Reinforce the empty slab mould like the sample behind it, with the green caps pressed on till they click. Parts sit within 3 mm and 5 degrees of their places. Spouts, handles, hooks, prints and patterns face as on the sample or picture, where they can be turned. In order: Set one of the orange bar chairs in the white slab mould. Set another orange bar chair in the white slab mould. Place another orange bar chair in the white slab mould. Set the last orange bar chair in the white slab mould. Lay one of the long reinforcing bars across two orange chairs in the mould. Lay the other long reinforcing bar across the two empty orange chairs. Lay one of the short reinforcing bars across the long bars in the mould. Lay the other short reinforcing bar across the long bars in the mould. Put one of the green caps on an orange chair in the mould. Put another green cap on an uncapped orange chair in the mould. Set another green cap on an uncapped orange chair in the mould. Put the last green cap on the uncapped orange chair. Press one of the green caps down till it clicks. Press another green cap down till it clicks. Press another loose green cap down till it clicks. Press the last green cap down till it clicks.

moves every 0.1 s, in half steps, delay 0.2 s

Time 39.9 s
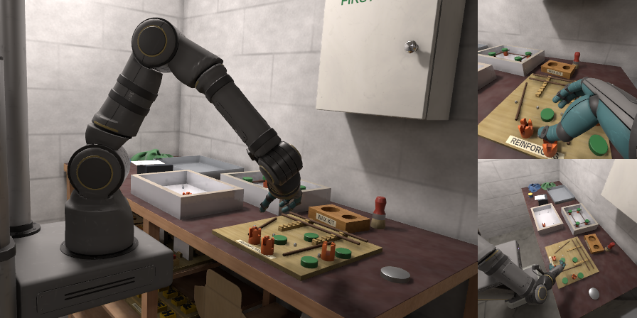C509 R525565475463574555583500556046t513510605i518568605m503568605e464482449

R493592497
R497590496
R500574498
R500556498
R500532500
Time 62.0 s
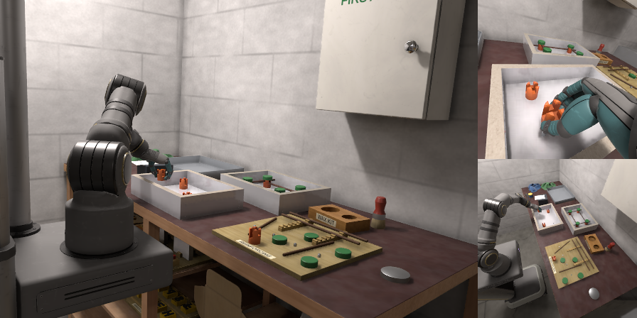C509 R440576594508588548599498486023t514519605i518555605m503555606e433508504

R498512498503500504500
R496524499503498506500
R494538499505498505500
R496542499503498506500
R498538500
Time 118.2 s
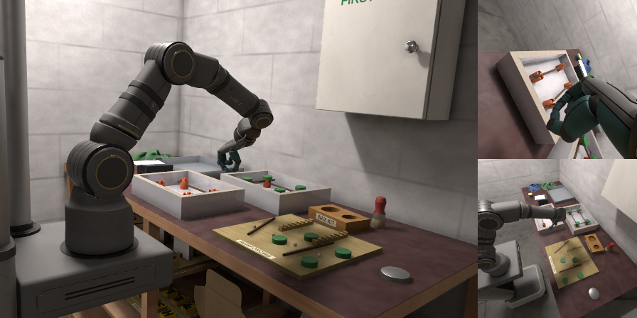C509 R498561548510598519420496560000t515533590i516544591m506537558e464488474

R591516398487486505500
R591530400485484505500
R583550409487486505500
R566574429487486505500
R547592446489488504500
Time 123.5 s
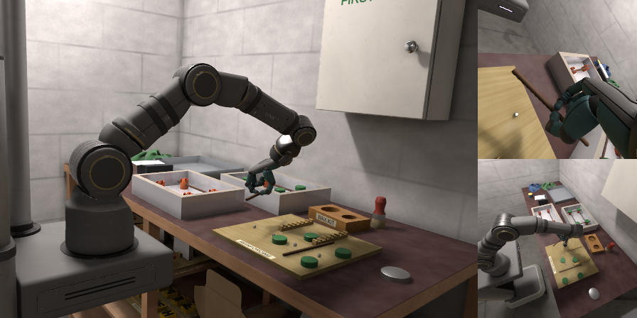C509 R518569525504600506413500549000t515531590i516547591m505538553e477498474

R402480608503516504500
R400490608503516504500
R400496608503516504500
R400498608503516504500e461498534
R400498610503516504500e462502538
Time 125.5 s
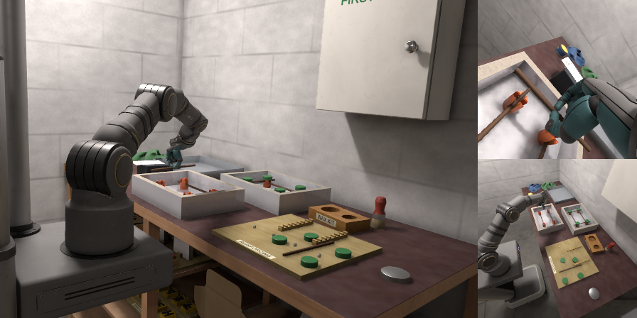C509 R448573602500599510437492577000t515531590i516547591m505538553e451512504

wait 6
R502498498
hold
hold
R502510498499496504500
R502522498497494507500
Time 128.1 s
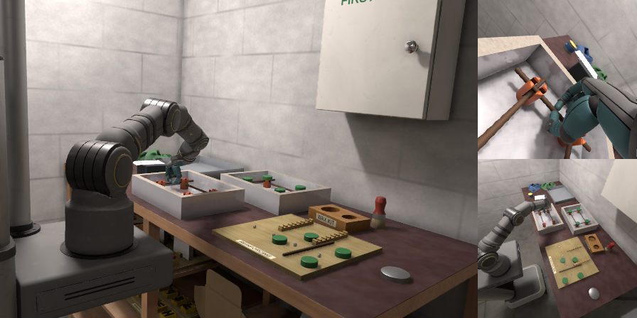C509 R448586603496600508434491575000t515531590i516547591m505538553e453520507

Rt500498500i500502500
Rt500497500i500502500
Rt500494500i499506500m500500501
Rm500499504
Rm500500505
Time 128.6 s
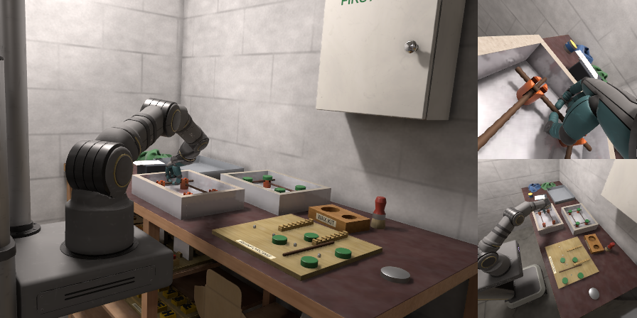C509 R448586603496600508434491575003t515528590i515550591m505538553e453520507

Rm500500505
R502494498m500500505
R502480498m500499504
R502458498t499500500
R500424498
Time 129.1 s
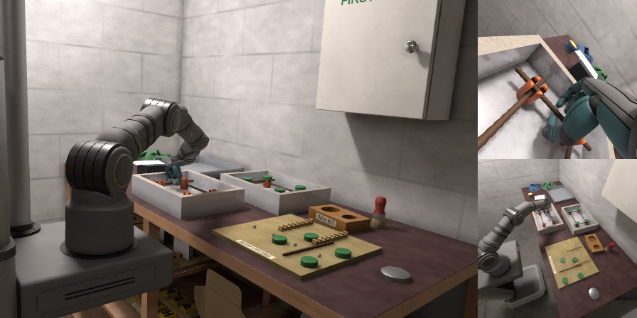C509 R448586603496600508434491575010t515524590i515555591m505537560e453520507

R500396500
R500370500
R504356497
R510348488500506500500
R518348476500512500500
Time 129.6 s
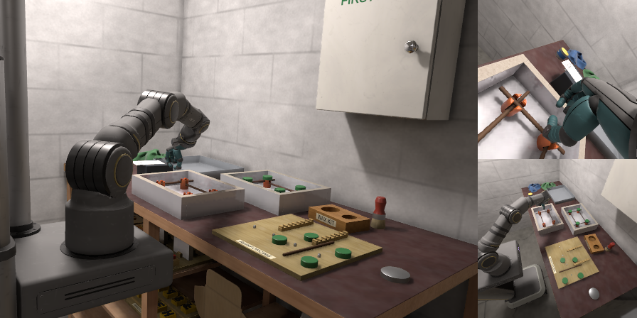C509 R448569603496600509434491575009t514524590i515555591m505536562e452515506

R535360457500524500500e487418452
R550376440498534500500e484402434
R562406427498544500500
R565430423498550502500
R567456420498552502500
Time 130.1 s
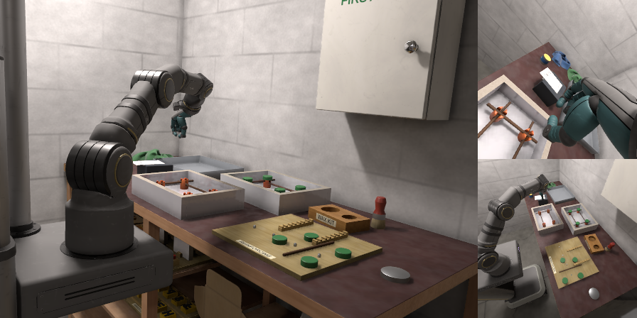C509 R453541596497600509445491583009t514524590i515555591m505536562e450503499

R567470420496554503500
R567482420496554501500
R567490420496554501500
R567496422496554501500
R567498422496552501500
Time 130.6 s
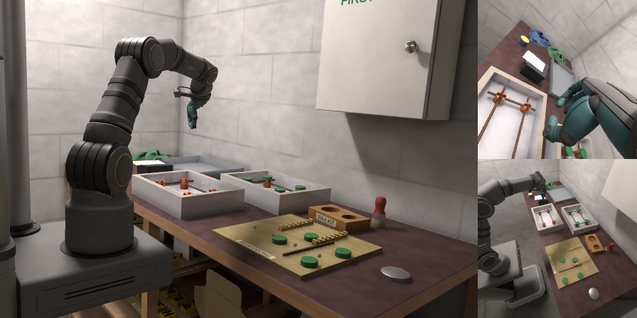C509 R466533581499600508478492597009t514524590i515555591m505536562e446486482

R569498422496554501500
R567498420498554500500
R567500420498554500500
R567500420498552500500
R567500422496552501500
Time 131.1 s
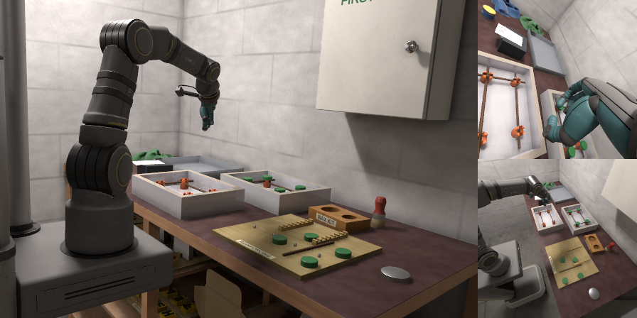C509 R479533566501600506514494599009t514524590i515555591m505536562e443480469

R567498422496554501500
R567498422496554501500
R567498422498554500500
R569500422498554500500
R569500422498554500500
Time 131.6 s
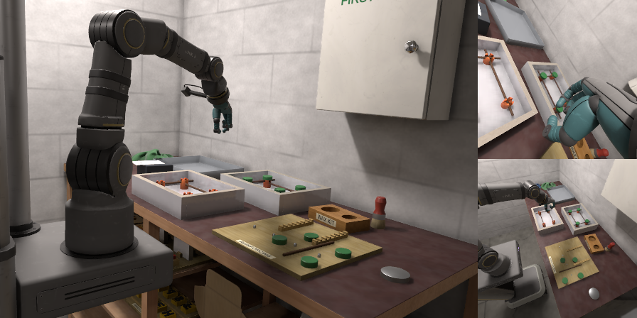C509 R492533550502600504549496587009t514524590i515555591m505536562e441477459

R569500422496554503500
R567500422496554503500
R567500422496554501500
R567498422496554501500
R567498422496554501500
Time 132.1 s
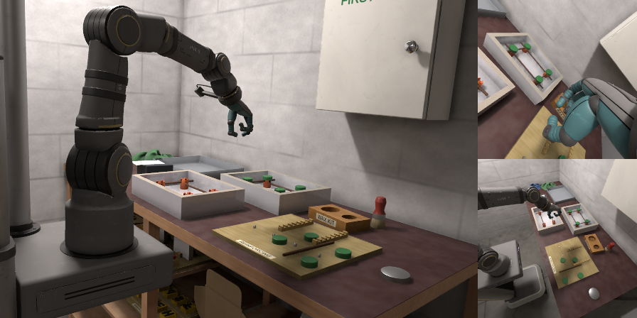C509 R505533535502600501577498564009t514524590i515555591m505536562e440476453

R567500422498554500500
R567500422498554500500
R569500422498554500500
R569500422496554501500
R569500424496554501500
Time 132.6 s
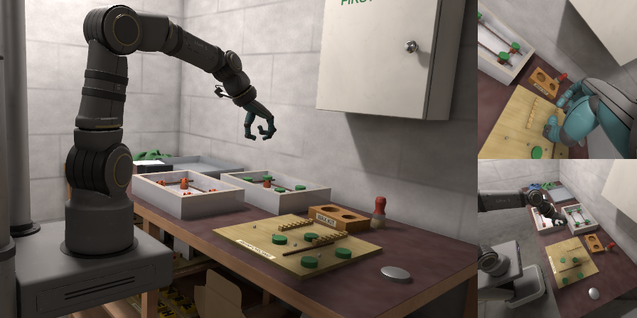C509 R518533520501600499595499532009t514524590i515555591m505536562e441476452

R567504422496554501500
R567506422496554501500
R565516425498552500500
R566526427498552500500
R561540432498552500500
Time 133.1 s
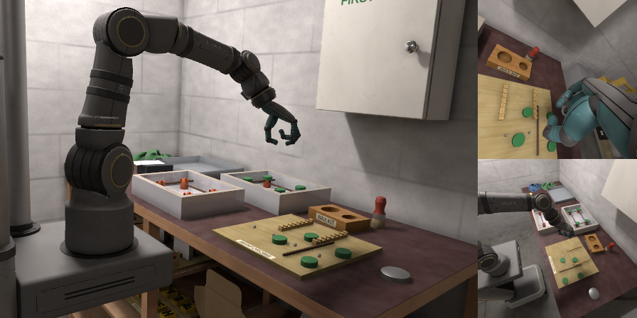C509 R531534504500600497600500495009t514524590i515555591m505536562e443477456

R557552434496554501500e533520555
R548564442496554501500e536524560
R543576449496554501500
R537586459498554500500
R534598463498552500500
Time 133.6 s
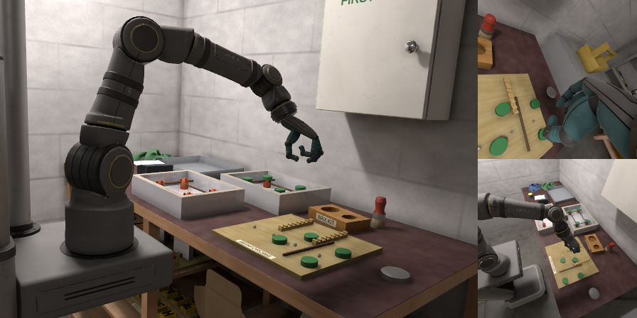C509 R542543491497600496592501460009t514524590i515555591m505536562e449480465

R529616468498550500500
R524630473498546500500
R516636479498536500500
R512628486498524500500
R506606491
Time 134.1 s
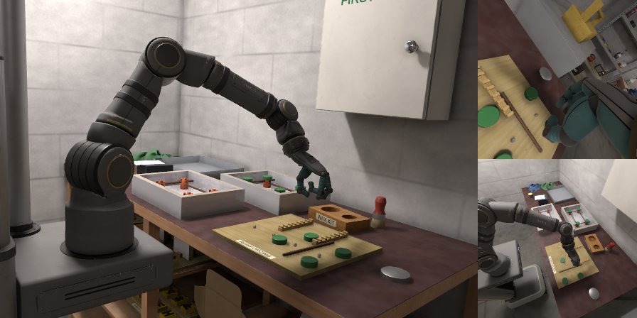C509 R548564485495600496572500431009t514524590i515555591m505536562e459488478

R503580495
R502548500
hold
hold
hold
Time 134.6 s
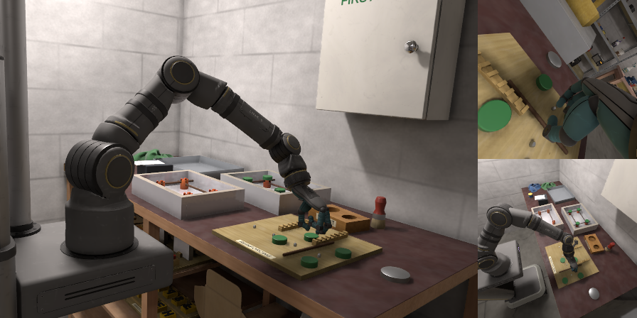C509 R549582483495600495567500426009t514524590i515555591m505536562e466497486

hold
R500514498500510500500
R499530496500516500500
R499542496500520500500
R500546498500516500500
R500542500
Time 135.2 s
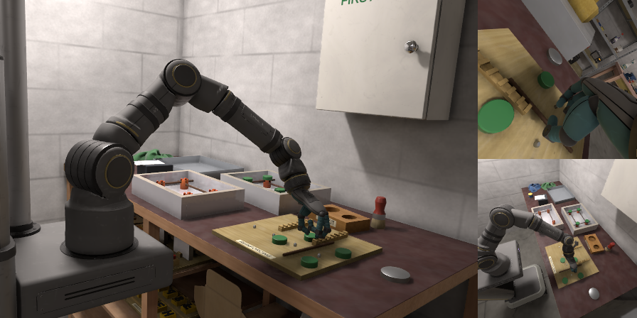C509 R549585483495600495563500422009t514524590i515555591m505536562e467499487

R500536500
R500524500
hold
hold
hold
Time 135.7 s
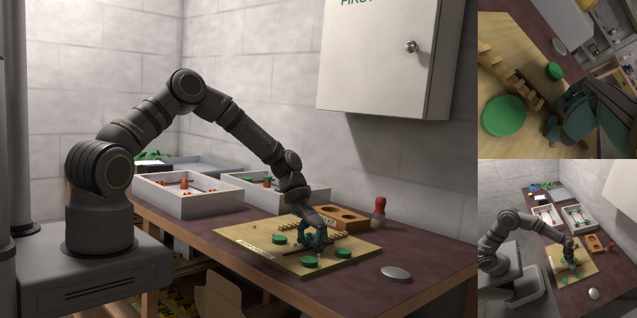C509 R549593483494600496559500419009t514524590i515555591m505536562e469503489

Ri500500501
hold
Rt500505500i500496501
hold
Ri500495500
Ri501495500
Ri500495500
Rt500501500i500495500
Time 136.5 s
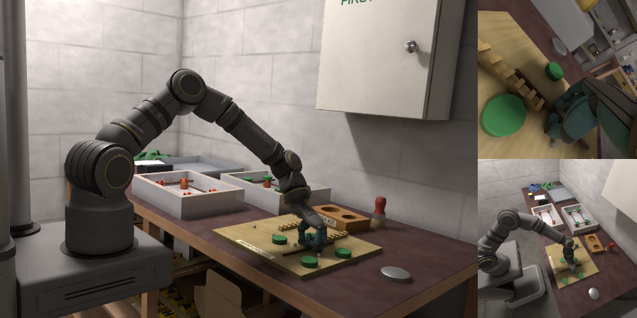C509 R549593483495600496559500419002t514528590i515550591m505536562e469504490

Rt500503500i500496500
Rt501500500i500499500
Rt501502499i501498499m500500499
Rt501503498i501497498m500500497
Rt501505498i501496498
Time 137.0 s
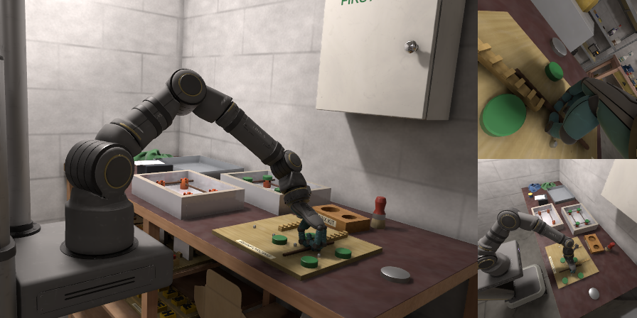C509 R549593483495600496559500419000t515529591i516546592m505536562e469504490

Rt500504498m500500497
Rm500500497
hold
Rm500500497
hold
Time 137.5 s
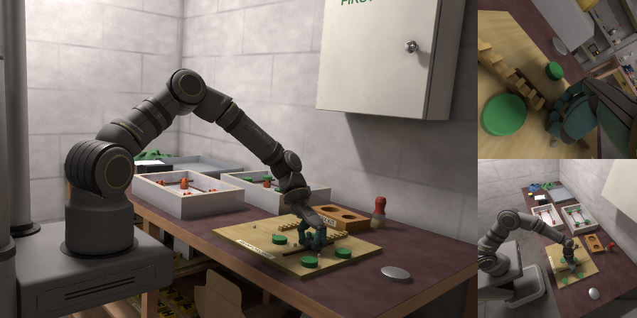C509 R549593483494600496559500419000t515530590i516546591m506536557e469504490

hold
R500494500m500501498
R500486500
R502478500
R502472498
R502464500
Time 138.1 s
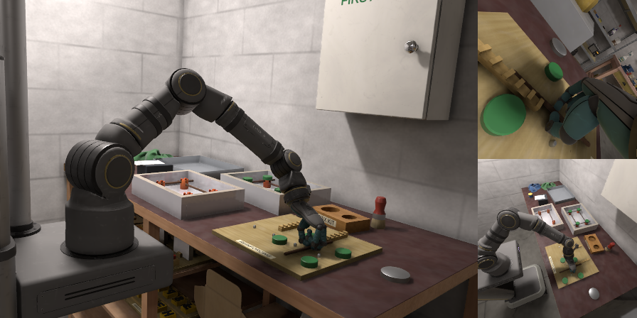C509 R549592483494600496559500419000t515530590i516546591m506537554e469503489

R500452500
R498432502
R495416505500502500500
R483400517
R468394536502500500500
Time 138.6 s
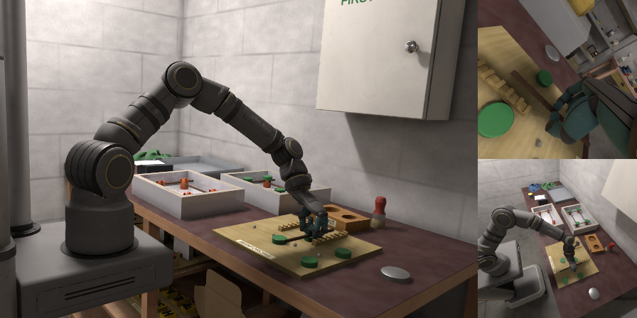C509 R549583483495600496559500419000t514530590i516546591m506537554e467500487

R446402561502500502500
R429418580503498504500
R416444597
R408464607503498504500
R405480611505498503500
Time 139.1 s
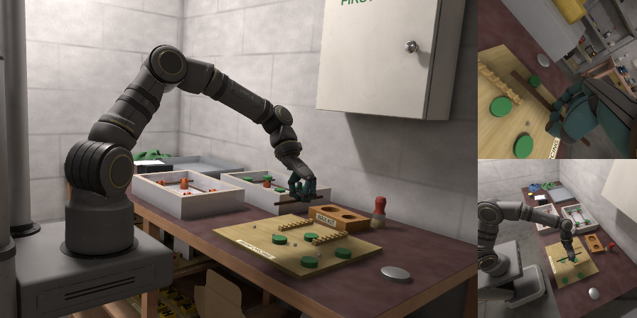C509 R540564493494600497559501419000t514530590i516546591m506537554e459492484

R403490612
R403496612505498505500
R403500612
R403500612505498505500
R402500610
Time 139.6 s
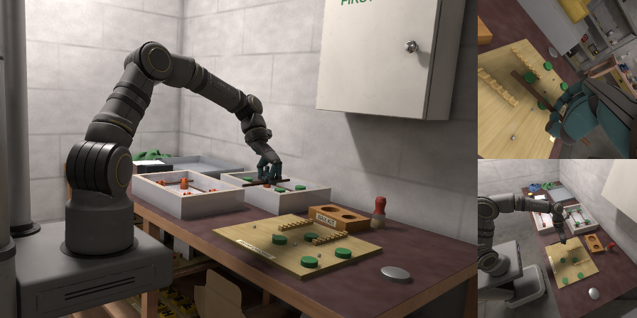C509 R521561515492600500560504420000t514530590i516546591m506537554e450490486

R402500610505498503500
R404500609505498503500
R403502612505498505500
R405502611
R405510611505498505500
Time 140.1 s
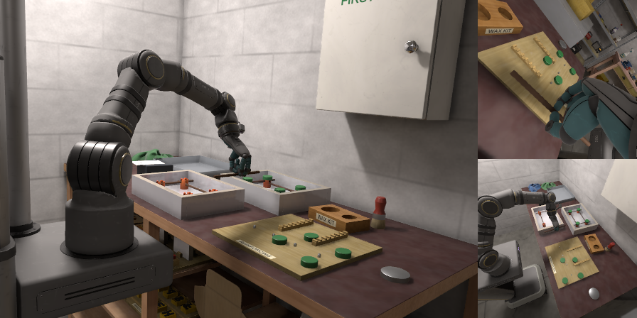C509 R502561537491600502561507421000t514530590i516546591m506537554e445494492

R406518609
R413534600505498503500
R423546588
R441558566
R458564547
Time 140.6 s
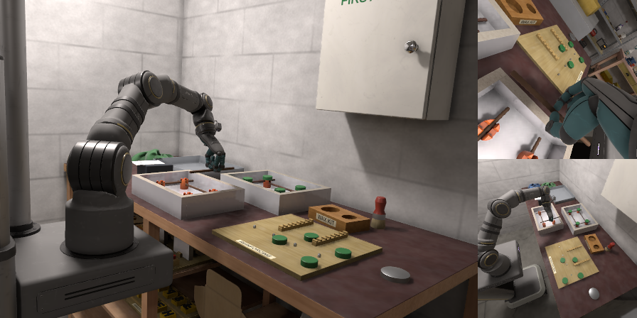C509 R483564559488599504561511422000t514530590i516546591m506537554e442505502

R476558527
R488548514
R495530505t501503499i500495497
hold
R500504500502500502500
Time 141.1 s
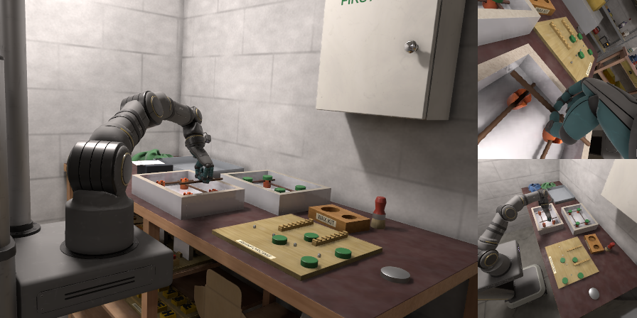C509 R476575567488599505561511422000t514530590i516546591m506537554e442517509

hold
hold
R502498498500500500500
R502504498502498498500
R503518495506496491500
R503526495508496488500
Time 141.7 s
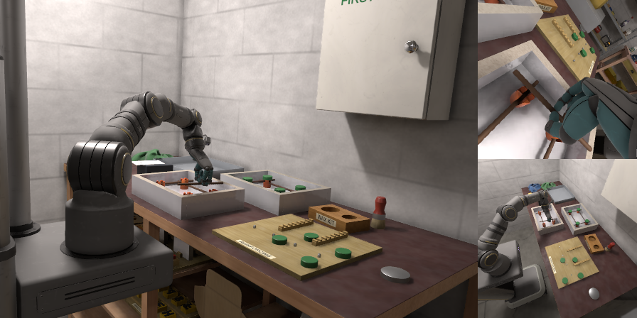C509 R476577567487599506561512422000t515530590i516545591m506537553e442517509

R503530495
R502528498
R502526500
R502524500502500500500
R500522500
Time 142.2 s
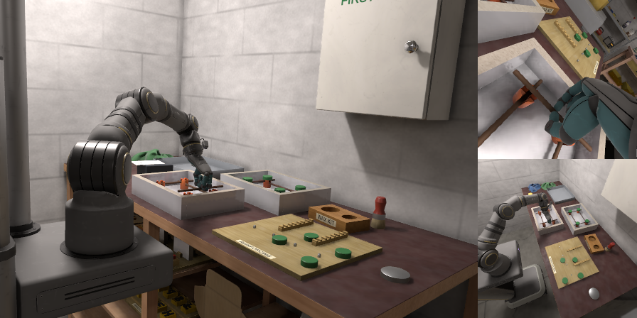C509 R476581567492599509564512424000t515530590i516545591m506537553e439515508

R502518498
hold
hold
hold
Ri501497498
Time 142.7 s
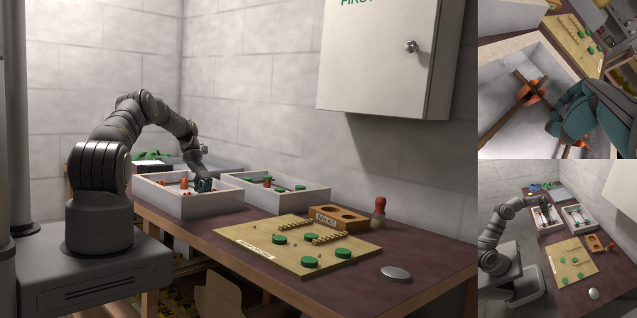C509 R476586567492599509564512424000t515530590i516545591m506537553e439516508

Rt500501500i500499500
Rt500499500i500501500
Ri500502500
Rt500498500i500502500
Rt500497500i499503500
Rt500494501i499507500m500500501
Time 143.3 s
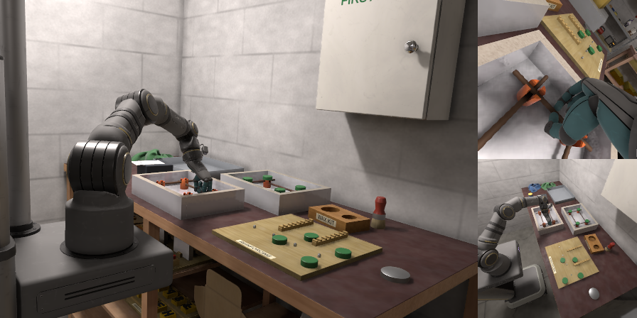C509 R476586567492599509564512424001t515528590i516547591m506537553e439516508

Rm500499505
R500500500t500498500m500500505
Ri500502500m500500505
R500498500m500500504
R502484500m500500504
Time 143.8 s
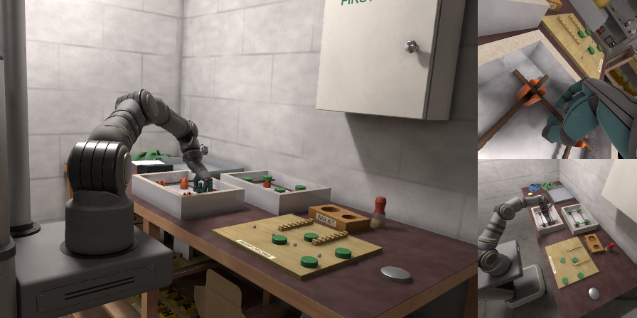C509 R476586567492599509564512424010t515523591i515554591m506537558e439516508

R502468498
R502448498
R502434498
R502434500
R502444500
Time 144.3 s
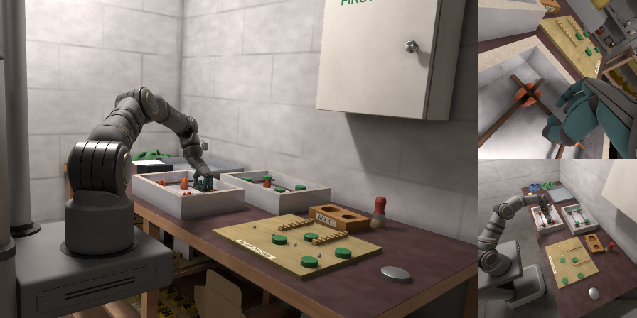C509 R476581567492599510564512424009t515524590i515554591m506537562e439515508

R502464498
hold
hold
hold
hold
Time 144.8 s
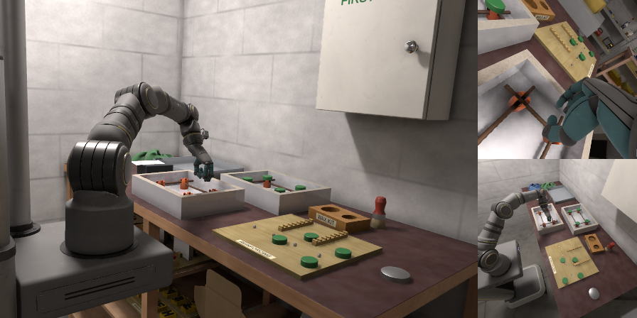C509 R476573567492599510564512424009t515524590i515554591m506537562e439512506

Rt500500501i499502502
Rt500494507i498508509
Rt500485513i497521513
Rt501472512i499527510
Rt499474507i500524504
Rt498481500i501512500
Ri501506499
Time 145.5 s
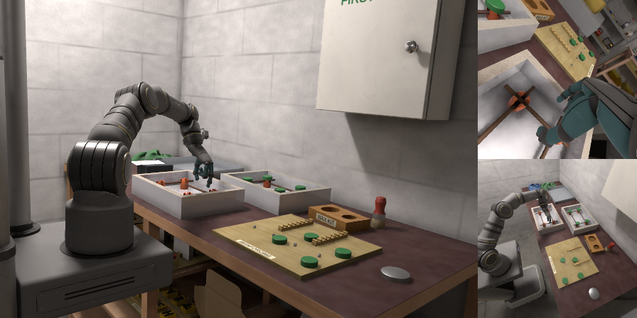C509 R476573567492599509564512424042t515504604i512579605m506537562e439512506

Rt498496499
Rt500498500
Rt500499500
hold
hold
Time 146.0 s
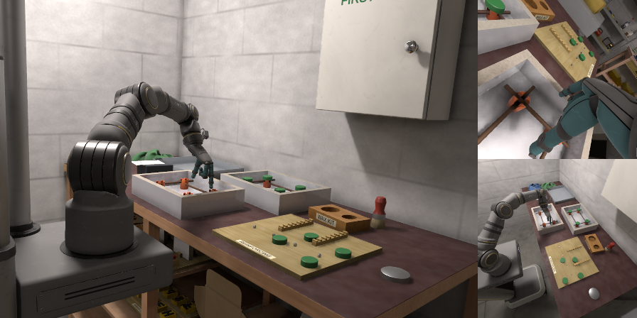C509 R476573567492599509564512424061t513489603i513589604m506537562e439512506

R502482500t500506501i500490501
R504466499t500512501i500485501
R517454495t500511501i500485501
R536456487t499512500i499494500
R569464477502500498500t500502500i500498500
R598474468503498495500t500505500i500493500m500500499
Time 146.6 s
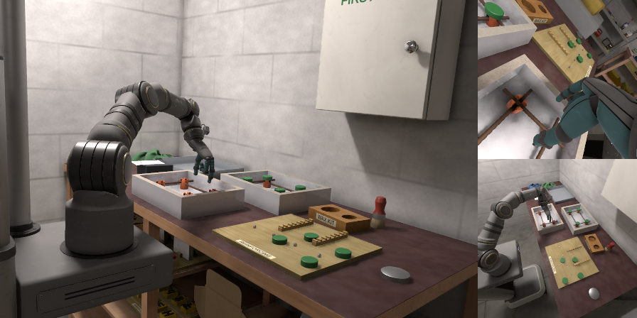C509 R477568567493599510564512424042t513501605i513574605m506537562e439511506

R621484461507496493500t500502500i500498500m500499500
R634488457512494488500t500504500i500499500
R638494454515492483500t499500500i500499500
R640496452519490480500t500504500i500494500m500500499
R639498448520488478500t500499500i500499500m500501500
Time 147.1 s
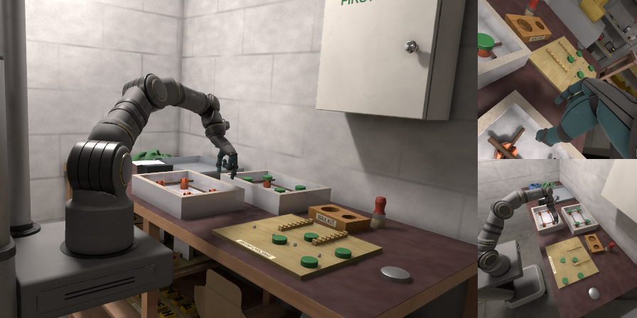C509 R498564561496599513566513426034t513506605i513570605m506536562e445507503

R638498444520488478500t500501500i500502500
R633498437522488478500
R629500427522488478500t500501500
R623500418521488480500
R617500409520488478500
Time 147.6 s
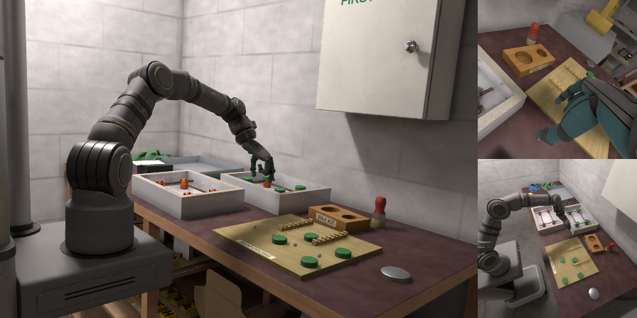C509 R525563551509596527573512433034t513507605i513570605m506537562e450500496

R607500399520488478500
R597500386522490478500
R583500377522490478500
R569500367521490480500
R551500360521488480500
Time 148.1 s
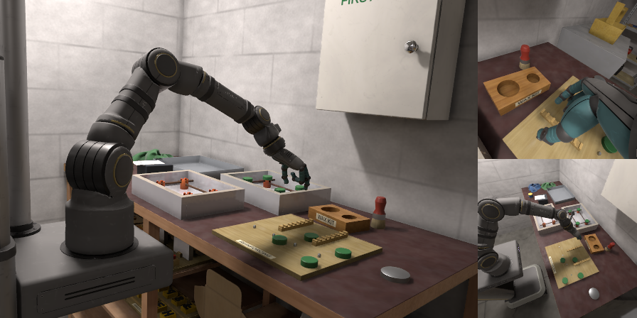C509 R547563532519589541580510440033t513508605i513570605m506537562e454493488

R538500357520488478500
R529502352520488478500
R525504351520490478500
R523506349520490478500
R521510352520490478500
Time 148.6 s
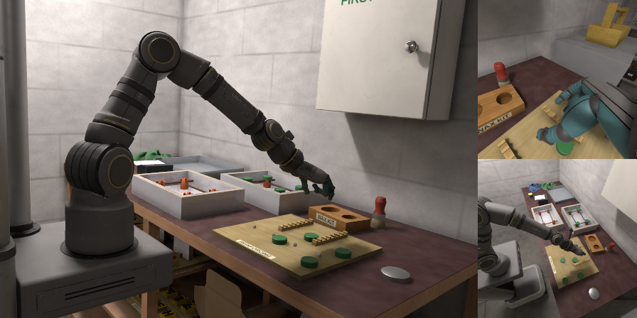C509 R557564505528579555585506448033t513508605i513570605m506537562e456485475

R520522356519490480500
R517536363517490485500
R515556383512492490500e564528474
R511570406509496494500
R509570439
